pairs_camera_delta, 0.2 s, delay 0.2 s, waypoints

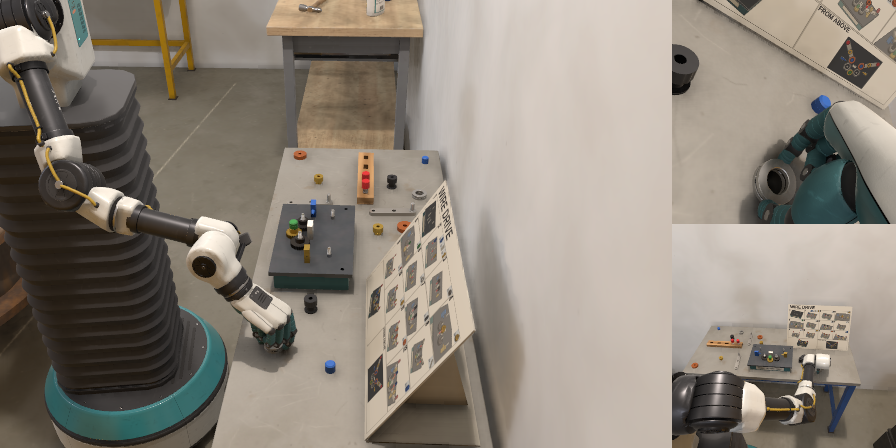R -121 229 1220, 0 82 57, 95 17 -25, 20, tips 15 22 124, 15 71 125, 6 43 71, -10 40 63, -21 40 57. Base. Camera 1696, 0 -82 -57

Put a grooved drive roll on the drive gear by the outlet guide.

position x=+10 y=-72 z=-1 rotation rx=-0.1 ry=-0.1 rz=+0.1 grip=-15 thumb thumb_x=+1 thumb_y=+13 thumb_z=-3 index index_x=+2 index_y=-14 index_z=-3 middle middle_x=+0 middle_y=+0 middle_z=-5 ring ring_x=+0 ring_y=+0 ring_z=-4 little little_x=+0 little_y=+0 little_z=-3 | base forward=+0 left=-1 turn_left=+0.0
